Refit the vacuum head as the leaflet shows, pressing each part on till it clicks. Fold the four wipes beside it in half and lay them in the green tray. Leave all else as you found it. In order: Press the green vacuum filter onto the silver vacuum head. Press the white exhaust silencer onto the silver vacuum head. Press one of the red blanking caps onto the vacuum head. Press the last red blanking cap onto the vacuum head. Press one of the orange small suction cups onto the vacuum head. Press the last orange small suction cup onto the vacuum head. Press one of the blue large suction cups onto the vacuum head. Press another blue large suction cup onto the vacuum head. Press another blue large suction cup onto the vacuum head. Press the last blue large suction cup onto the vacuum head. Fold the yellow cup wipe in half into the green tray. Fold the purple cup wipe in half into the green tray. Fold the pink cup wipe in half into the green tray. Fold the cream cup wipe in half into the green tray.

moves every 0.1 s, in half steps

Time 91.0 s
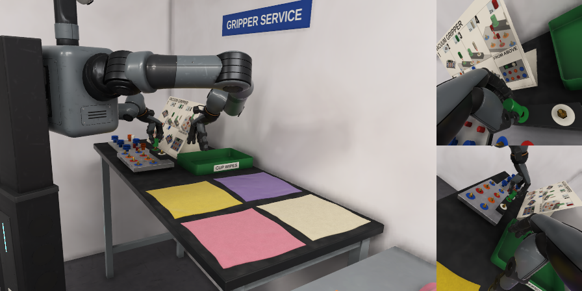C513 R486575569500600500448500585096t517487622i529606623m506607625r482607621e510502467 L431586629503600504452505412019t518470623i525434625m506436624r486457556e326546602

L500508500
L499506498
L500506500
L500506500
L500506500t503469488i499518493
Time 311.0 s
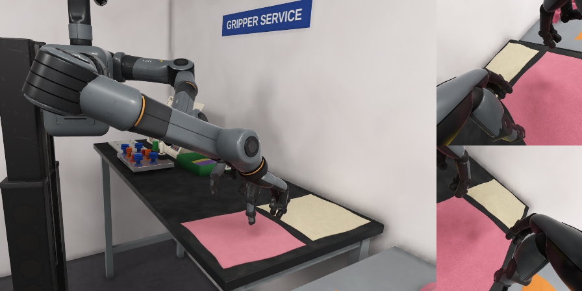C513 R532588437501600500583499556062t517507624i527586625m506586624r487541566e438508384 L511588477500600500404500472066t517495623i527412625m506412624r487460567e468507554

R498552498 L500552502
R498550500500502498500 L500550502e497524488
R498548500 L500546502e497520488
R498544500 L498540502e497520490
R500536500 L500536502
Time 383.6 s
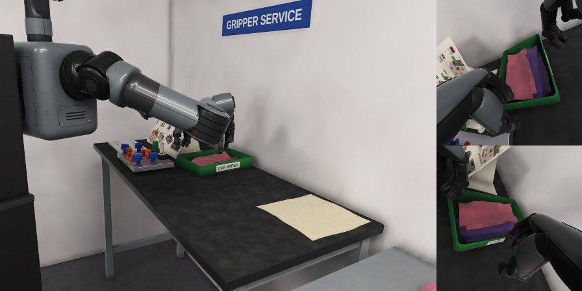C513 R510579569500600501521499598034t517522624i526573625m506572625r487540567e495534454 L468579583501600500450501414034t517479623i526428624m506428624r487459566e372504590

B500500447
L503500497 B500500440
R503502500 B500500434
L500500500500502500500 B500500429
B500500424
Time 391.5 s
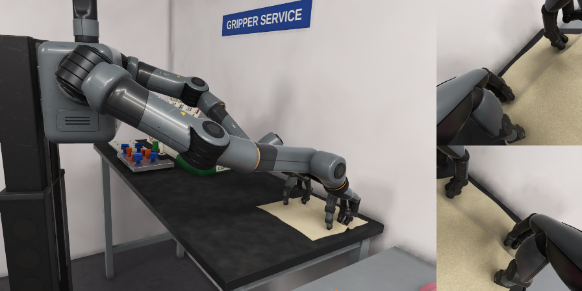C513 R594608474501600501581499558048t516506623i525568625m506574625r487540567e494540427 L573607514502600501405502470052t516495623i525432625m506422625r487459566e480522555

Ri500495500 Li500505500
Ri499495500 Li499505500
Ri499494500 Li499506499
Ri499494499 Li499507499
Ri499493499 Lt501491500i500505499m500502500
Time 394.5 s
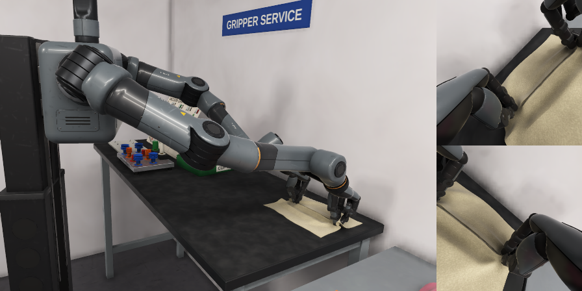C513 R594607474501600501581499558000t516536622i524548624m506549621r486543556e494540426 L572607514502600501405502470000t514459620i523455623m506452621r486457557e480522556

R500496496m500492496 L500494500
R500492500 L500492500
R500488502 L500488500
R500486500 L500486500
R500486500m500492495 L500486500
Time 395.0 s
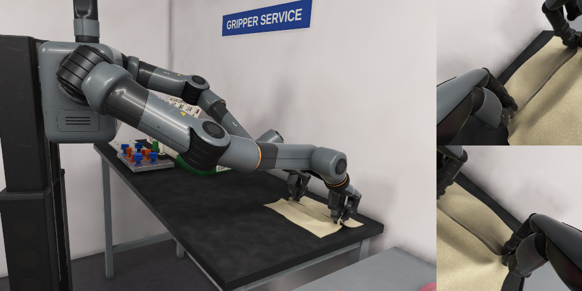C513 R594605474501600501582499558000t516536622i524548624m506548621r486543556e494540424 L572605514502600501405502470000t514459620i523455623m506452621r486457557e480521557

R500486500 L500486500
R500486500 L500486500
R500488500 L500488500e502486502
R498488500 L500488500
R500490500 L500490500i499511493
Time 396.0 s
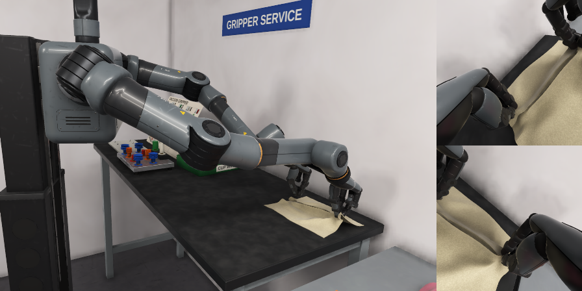C513 R594601474501600501581499558000t516536622i524548624m506548621r486543556e494539422 L573600514502600501405502470000t515460620i524451624m506449623r486457555e481517558

Lr500501503
Lt500505502i501489501m500492502r501503512
L498494498t500508501i502483502m500488501
L494490496t500512501i502481500m500484500
L484486491t501515501i502484500m500483500
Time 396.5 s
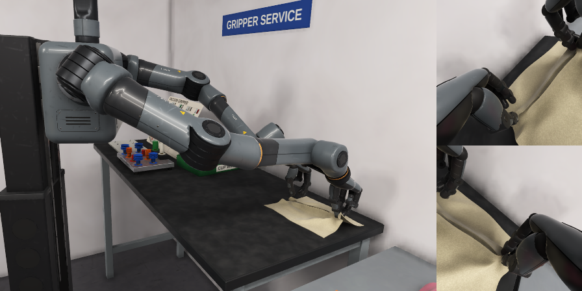C513 R594601474501600501581499558000t516536622i524548624m506548621r486543556e494539422 L572599514502600501405502470021t516472623i525435626m506435625r487460566e481517559

L477486487500500502500t501517500i502483499m500482500r500500501
L471492482498500504500m500488500
L467498480498500506500t500506500
L463504480498500506500i500498500
L463506478498502506500e500492506
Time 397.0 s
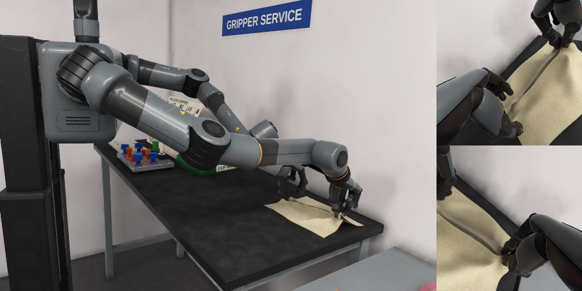C513 R594601474501600501581499558000t516536622i524548624m506548621r486543556e494539422 L564598509499600499405498470054t516488623i527418625m506418625r487460567e480515562

L463506480500500506500
L463504480500500506500
L463506478498500506500
L463506480498500506500
L463506480498500506500
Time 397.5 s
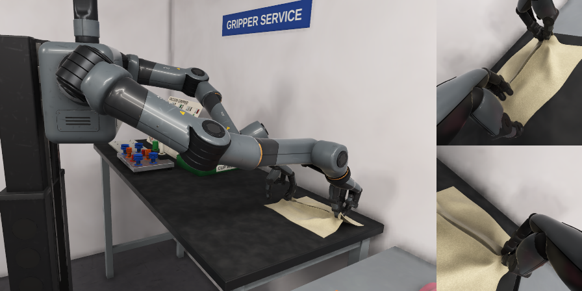C513 R594601474501600501581499558000t516536622i524548624m506548621r486543556e494539422 L553599504494600498405493470054t516488623i527418625m506418625r487460567e480514564

L467506482498500506500
L475504487500500506500e500494500
L484504491
L492512494
L496520498
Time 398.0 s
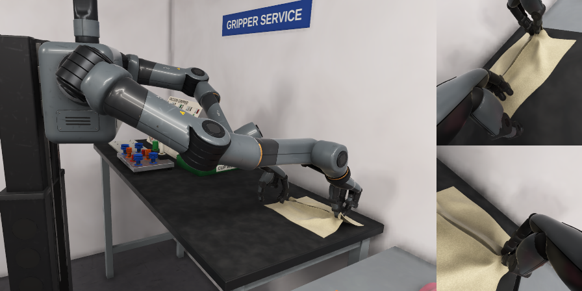C513 R594601474501600501581499558000t516536622i524548624m506548621r486543556e494539422 L547601500490599497405490470054t516488623i527418625m506418625r487460567e480514563

L500522500
L500522500
L500518500
L500512500
L500506500
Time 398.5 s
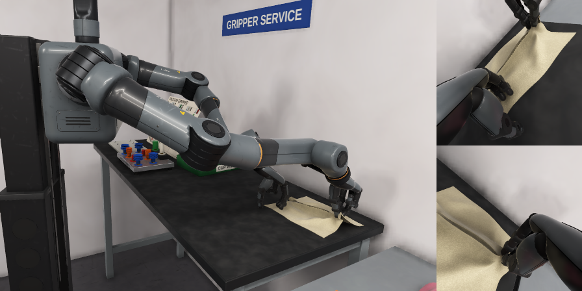C513 R594601474501600501581499558000t516536622i524548624m506548621r486543556e494539422 L547606500490599497405490470054t516488623i527418625m506418625r487460567e480518562

L498504500
hold
L496504498
L492504496
L488504493m500501500
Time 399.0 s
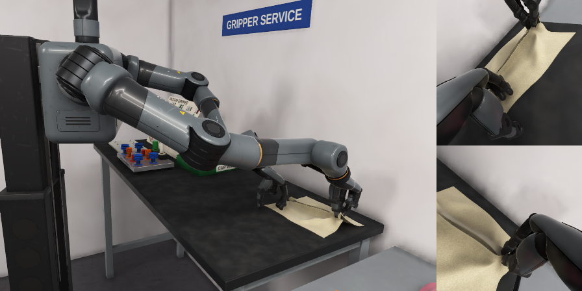C513 R594601474501600501581499558000t516536622i524548624m506548621r486543556e494539422 L547606500491600497405490470055t516488623i527417625m506417625r487460567e479518562

L486504491
L484504491
L481504489i500502500
L481504489m500502500
L481504489i500503500e500498500
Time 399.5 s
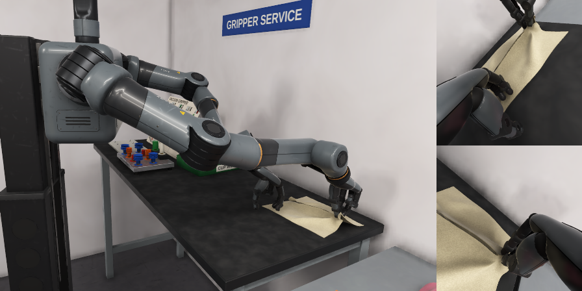C513 R594601474501600501581499558000t516536622i524548624m506548621r486543556e494539422 L543606498491600497405491470055t516488623i527416625m506417625r487460567e479518563

L481504489e500498500
L482504491i500504499e500498500
L484504491m500502499e500498500
L486504493
L488504493i500500501m500503500
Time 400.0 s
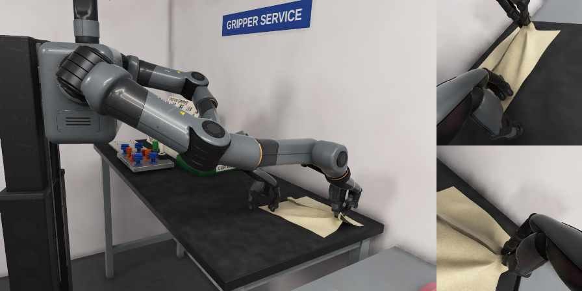C513 R594601474501600501581499558000t516536622i524548624m506548621r486543556e494539422 L540607496491600497405490470053t516488623i527420624m506418624r487460567e479518562

L492498496i500499501
L496494498
L498488498
L500480500m500499500
L504478502i500499500m500498500
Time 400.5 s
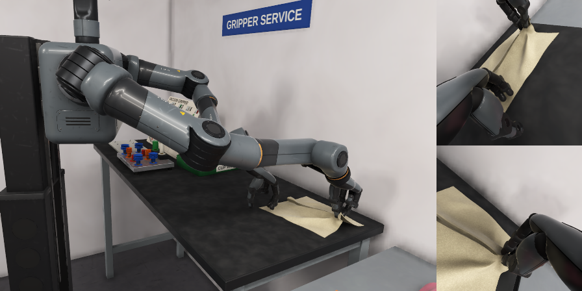C513 R594601474501600501581499558000t516536622i524548624m506548621r486543556e494539422 L539604496490599497405490470053t516488623i527419625m506419624r487460567e479516563

L510478507
L517474511
L527470516
L539478522500500496500e502484502
L549490527502500494500e502492496
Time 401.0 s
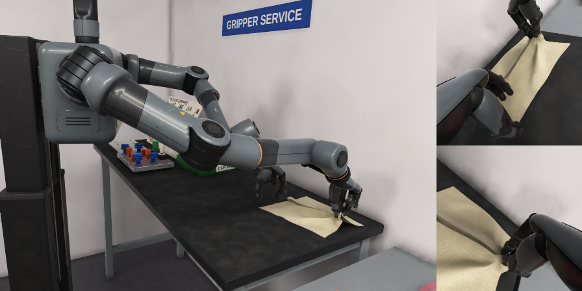C513 R594601474501600501581499558000t516536622i524548624m506548621r486543556e494539422 L547598500492600497405491470054t516488623i527418625m506418624r487460567e480513564

L552496529502500492500e502500494
L552498529502500492500e500504496
L552500531502500492500e502502492
L552498529502500492500e503504490
L550498529502500492500
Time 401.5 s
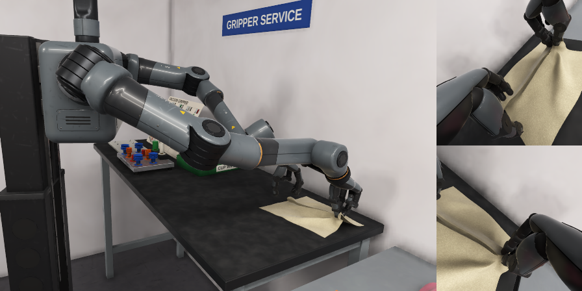C513 R594601474501600501581499558000t516536622i524548624m506548621r486543556e494539422 L562597508498600500405498470054t516488623i527418625m506418624r487460567e480513562

L547498527500500494500
L537498520500500494500
L523498511
L510500505
hold
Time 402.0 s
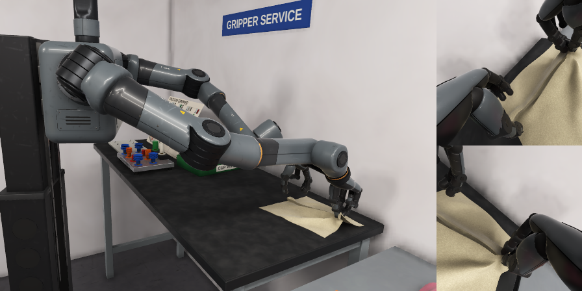C513 R594601474501600501581499558000t516536622i524548624m506548621r486543556e494539422 L569597511501600500405501470054t516488623i527418625m506418624r487460567e481515560

hold
L500506502
L504514502
L506522500
L506526498
L502528498
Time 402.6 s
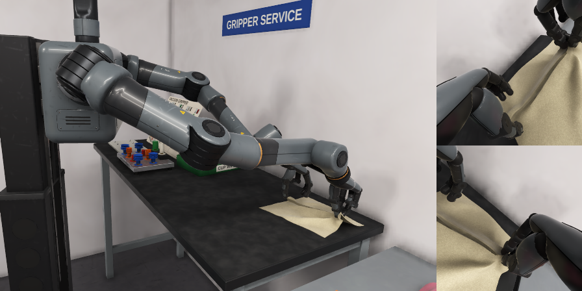C513 R594601474501600501581499558000t516536622i524548624m506548621r486543556e494539422 L570601511501600500405501470054t516488623i527418625m506418624r487460567e481518558

L502526500
L500524500
L500520500e500506492
L500514500
L500510500
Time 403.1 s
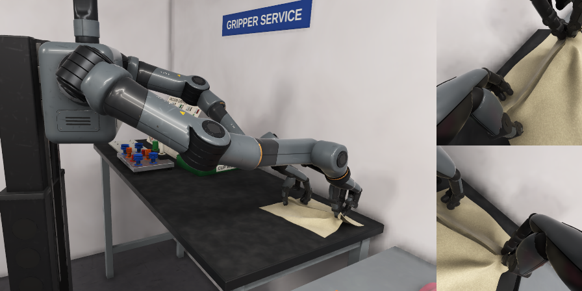C513 R594601474501600501581499558000t516536622i524548624m506548621r486543556e494539422 L570607511501600500405501470054t516488623i527418625m506418624r487460567e481521556

L500508500
L498508500t501500500
hold
L500508500
hold
hold
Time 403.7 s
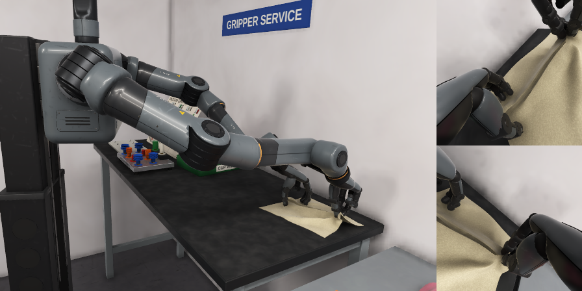C513 R594601474501600501581499558000t516536622i524548624m506548621r486543556e494539422 L570607511501600500405501470054t516488623i527418625m506418624r487460567e480522555

Lt501497501i500503500m500503501
Lt501495500i500505500m500505500
hold
Li500505500m500505500
Lt501495500i500505500m500505500
Li500505500m500505500
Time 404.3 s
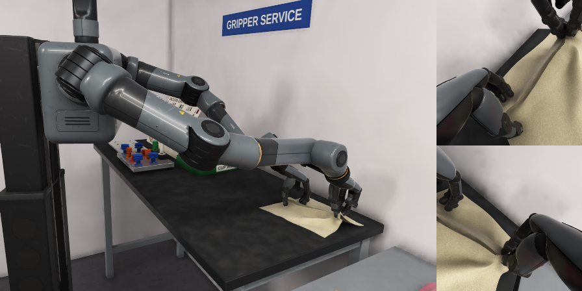C513 R594600474501600501581499558000t516536622i524548624m506548621r486543556e494539422 L570607511501600500405501470048t516488623i526424625m506422625r487460567e480522555

Lt501499500i499506500m500505500
Li499506500m500505500
Li499506500m500505500
Li499507499m500505500
Lt501498500i500503499m500505500
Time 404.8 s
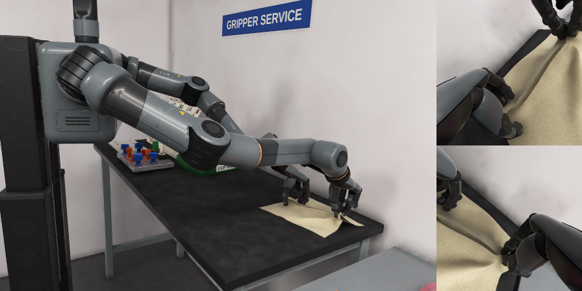C513 R594601474501600501581499558000t516536622i524548624m506548621r486543556e494539422 L571607511502600500405502470044t516489623i526428625m506430625r487460567e480522555

Lm500505500
Lm500506500
Lt501492500i500503500m500504499
Lt502478497i499510498m500509496r500500497
Lt503465492i499516496m500515493
Lt504462490i499516495m500515494r500500497
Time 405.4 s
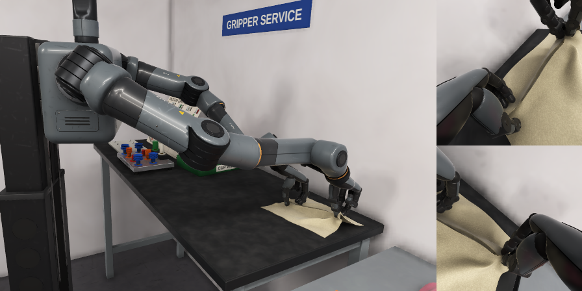C513 R594600474501600501581499558000t516536622i524548624m506548621r486543556e494539422 L570608511501600500405501470017t517473622i525440623m506440621r487460565e480522555

Lt503473491i499513496m500513496r500500497
Li499510497m500509498r500500497
Lt502484494i499512497m500510497r500500497
Lt502482493i499513496m500511496r500500497
Lt502481492i499514496m500511496
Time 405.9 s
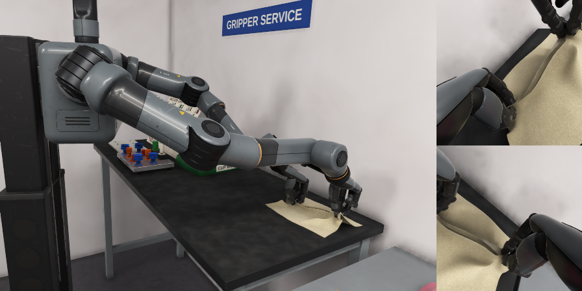C513 R594600474501600501581499558000t516536622i524548624m506548621r486543556e494539422 L570608511502600500405502470000t518461620i524445623m506448621r487460560e480522555

Lt502479491i499516495m500513495r500499497
Lt502477490i499516494m500513494
Lt503475489i499517493m500514493
Li499518493m500514493r500499499
Lt503474488
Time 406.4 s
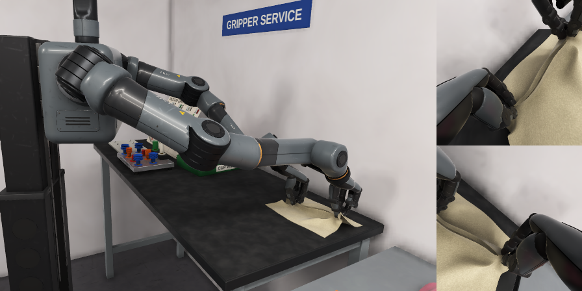C513 R594601474501600501581499558000t516536622i524548624m506548621r486543556e494539422 L571607511502600500405502470000t518462621i524447624m506451623r487458557e480522555

Lt503473488m500514492r500499499
Lt503472487i498519491m500515491
Lt503471487i498519492
hold
Lm500515491
Li498520491m500516491
Lt503470486i498521491
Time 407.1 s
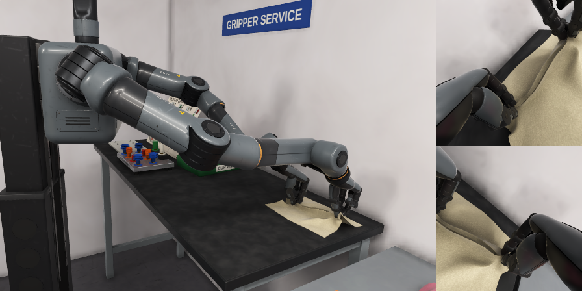C513 R594601474501600501581499558000t516536622i524548624m506548621r486543556e494539422 L571607511502600500405502470000t518463622i524448625m506452624r486458556e480522555

hold
Lm500516490
Lt503469485i498521490
Lm500516490
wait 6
L496508500
L496506500
hold
L496504498
L496500498
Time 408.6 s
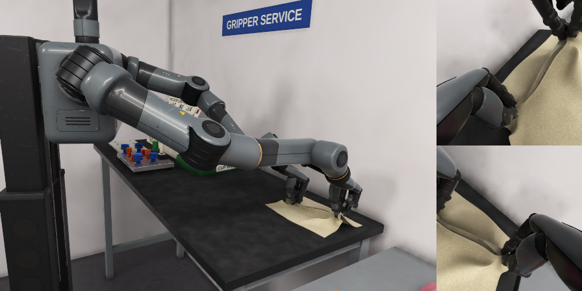C513 R594601474501600501581499558000t516536622i524548624m506548621r486543556e494539422 L570607511502600500405502470000t519463622i524448625m506452624r486458556e480521556

L496498500
L498496500
L500494500
L500490500
L500488500
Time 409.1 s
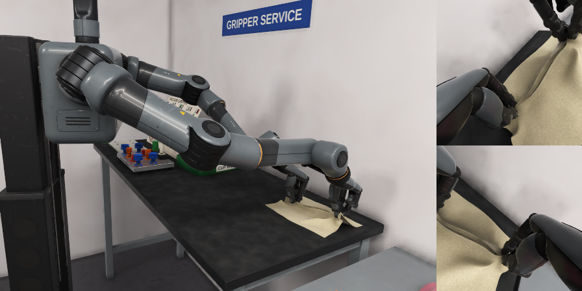C513 R594601474501600501581499558000t516536622i524548624m506548621r486543556e494539422 L570605511502600500405502470000t519463622i524448625m506452624r486458556e481521556

L500484500
L500482500
R498496500 L500480500
R498492500 L498478500
R500484500 L498474500
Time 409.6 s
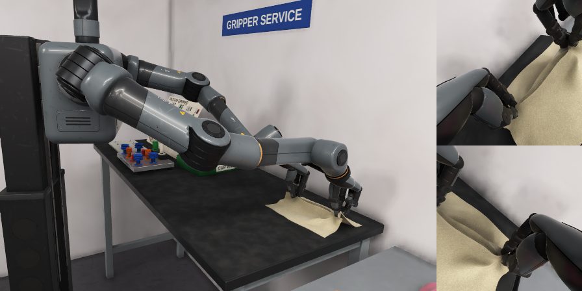C513 R594600474501600501581499558000t516536622i524548624m506548621r486543556e494539422 L570600511502600500405502470000t519463622i524448625m506452624r486458556e481518558

R500476500 L500472500
R500472500 L500470500
R500470500 L500468500e502474506
R500470500 L500468500
R500470500 L500470500
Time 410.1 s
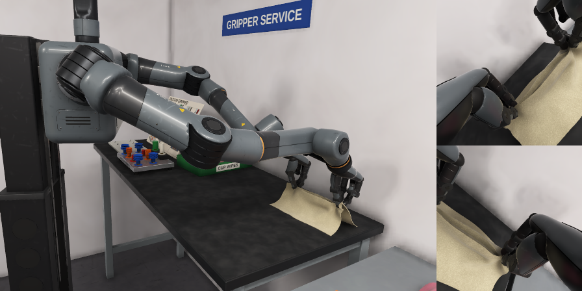C513 R594593474501600501582499558000t516536622i524548624m506548621r486543556e495537419 L570593511502600500405502470000t519463622i524448625m506452624r486458556e481512560

R498474498 L498474500
R498476500 L500476500
R500482500 L500482500
R500486500 L500486500
hold
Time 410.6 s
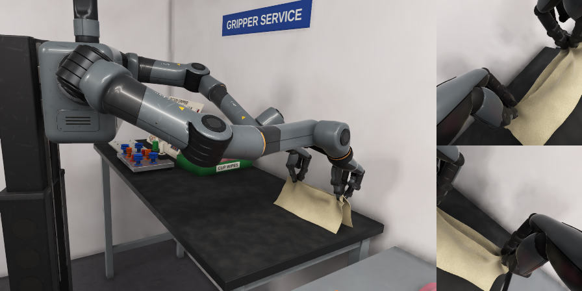C513 R594587474501600501582499558000t516536622i524548624m506548621r486543556e495536418 L570587511502600500405502470000t519463622i524448625m506452624r486458556e481510562

hold
L500500500
hold
R500498500 L500498500
R498492500 L498494500
R498484498e503490490 L498486498
R496474496 L496472496
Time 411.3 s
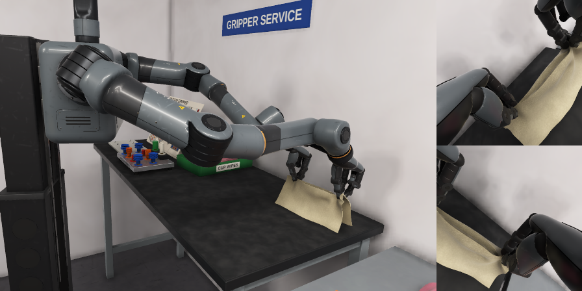C513 R594585474501600501582499558000t516536622i524548624m506548621r486543556e495535417 L570586511501600500405501470000t519463622i524448625m506452624r486458556e481509562

R494464494 L494462494
R491462489 L492462492500502500500
R487464487 L491464487e500476504
R485468479 L489468481e502476498
R481474475500502500500 L485476477500502500500
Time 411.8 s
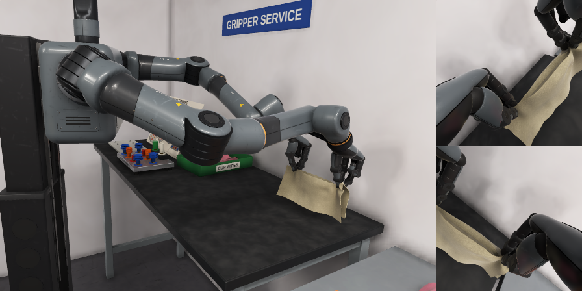C513 R591576471501600501582499558000t516536622i524548624m506548621r486543556e495533410 L568576508502600500404502471000t519463622i524448625m506452624r486458556e481503563

R476482469500504502500 L482482473500504500500
R474488466500504502500 L478486471502504500500
R472490464 L476488469500504500500m500516490
R472490464500502500500 L478490467500504502500
R472490464500504500500 L478490467500504502500
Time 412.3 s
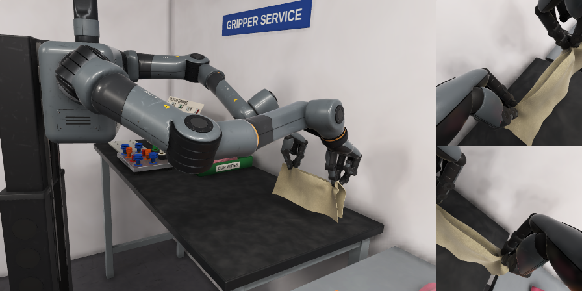C513 R584572462501600501583499555000t516536622i524548624m506548621r486543556e489534399 L562572500501600500403501474000t519463622i524448625m506452624r486458556e481501563

R472490464 L476488465500504500500
R472490464500502500500 L476490465500504500500
R472490464500504500500 L476490467500504500500e503488490
R470492464 L476490467500504500500
R472490464500502502500 L478490467500504500500
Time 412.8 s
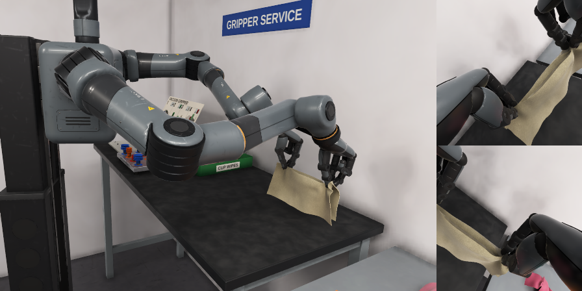C513 R576570452502600501585498552000t516536622i524548624m506548621r486543556e482533388 L556570491502600500403502478000t519463622i524448625m506452624r486458556e482499560

R472490464500502502500e476486465 L478490469
R474490466500504500500e476484465 L480492471500504502500
R481494477 L483494477
R489496485 L491496485
R494498494 L496496494
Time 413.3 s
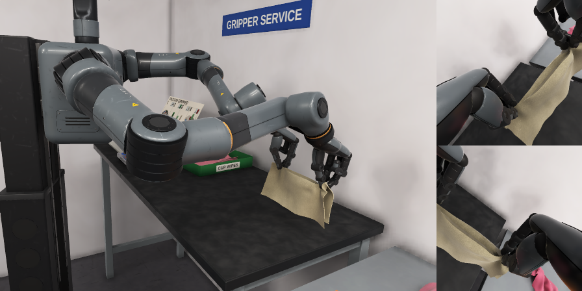C513 R570567445502600501586498551000t516536622i524548624m506548621r486543556e476531380 L551568484501600501402501480000t519463622i524448625m506453624r486458556e482498557

hold
L500500502
hold
hold
hold
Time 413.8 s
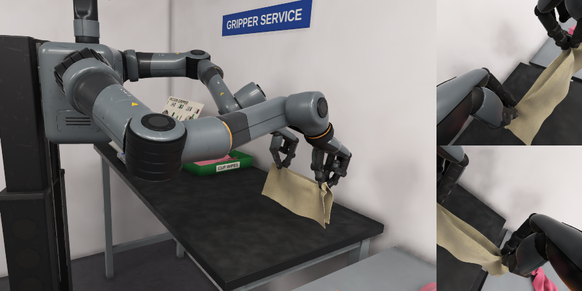C513 R570567445501600501586498551000t516536622i524548624m506548621r486543556e476531380 L551568484501600500402501480000t519463622i524448625m506453624r486458556e482498557

B500500505
B500500513
B500500525
R500500504 L500500504 B500500535
B500500544
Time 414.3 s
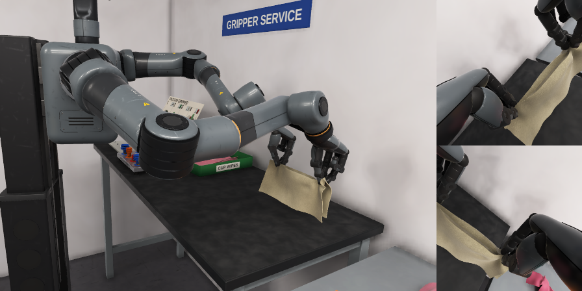C513 R572568455501600501583498556000t516536622i524548624m506548621r486543556e482531385 L550568494501600501403501474000t519463622i524448625m506452624r486458556e477498562

B500500551
R499498504 B500500558
Rt505528487 L498498502 B500500564
B500500570
B500500575
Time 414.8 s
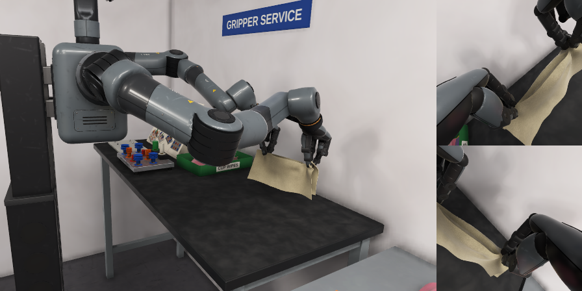C513 R574567495501600501568498573000t516536622i524548624m506548621r486543556e502531406 L544568527501600501412501453000t519463622i524448625m506452624r486458556e457498578

L499500502 B500500579
R499500502 B500500581
B500500582
Rt505528487 B500500581
B500500580
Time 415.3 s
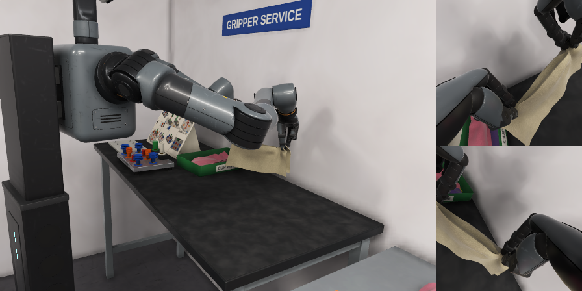C513 R562568546500600501544499590000t516536622i524548624m506548621r486543556e520531440 L524568568500600501430501429000t518463622i524448625m506452624r486458556e426498591

R498498499 B500500577
B500500574
B500500568
B500500562
B500500555
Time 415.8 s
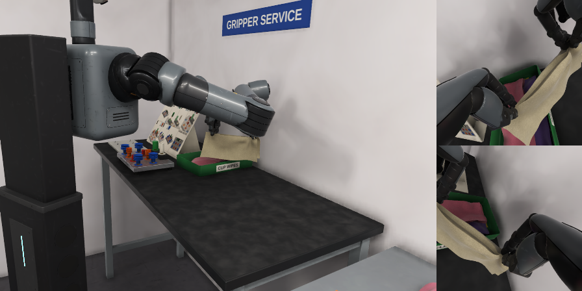C513 R539567587500600501518499598000t516536622i524548624m506548621r486543556e526531474 L496568598500600501451501413000t518463622i524448625m506452624r486458556e396498594

B500500547
R502500496 B500500538
B500500529
L502500496 B500500519
B500500510
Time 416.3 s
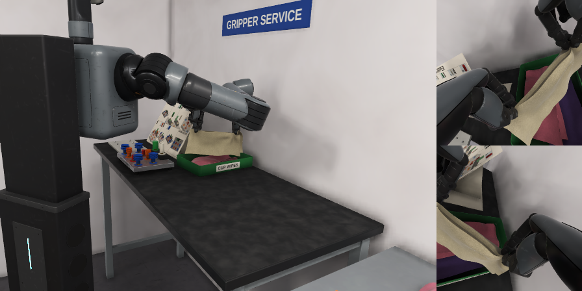C513 R524568605500600501505499600000t516536622i524548624m506548621r486543556e526531491 L480568610500600501463501407000t518463622i524448625m506452624r486458556e381498593

R503500498 L503498498
hold
hold
hold
hold
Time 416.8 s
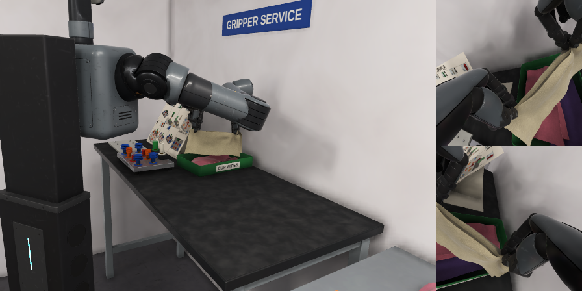C513 R524568605500600502504498600000t516536622i524548624m506548621r486543556e526531491 L480567610500600501464501407000t518463622i524448625m506452624r486458556e381498592

hold
hold
hold
hold
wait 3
R498500505500498500500 L498500501500498500500
